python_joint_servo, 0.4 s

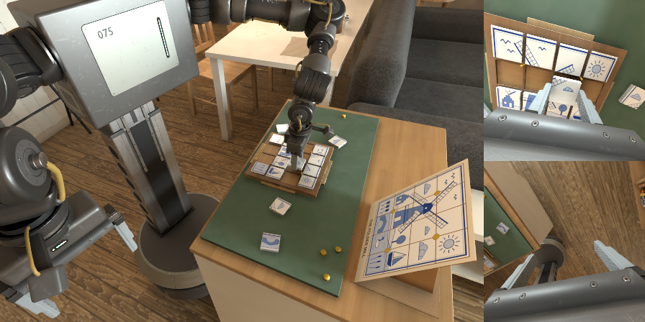R joints 131 43 -129 107 -72 25 148, 498 -359 353, 0 0 -100, 0 -100 0, 110. L joints 81 38 -111 107 -66 -14 -7, 453 269 64, 1 0 -100, 27 -96 0, 49. Torso joints 760. Base. Camera 788 -327 724, -51 51 -70, 75 66 -7
right.servo_j([2.283, 0.749, -2.257, 1.876, -1.264, 0.428, 2.589])
right.gripper.move(0.110)
left.servo_j([1.415, 0.662, -1.940, 1.865, -1.152, -0.253, -0.128])
left.gripper.move(0.049)
torso.move(0.760)
base.move(0.000, 0.000, 0.000)

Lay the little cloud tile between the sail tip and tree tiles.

left.servo_j([1.380, 0.655, -1.948, 1.832, -1.123, -0.274, -0.167])
left.gripper.move(0.038)
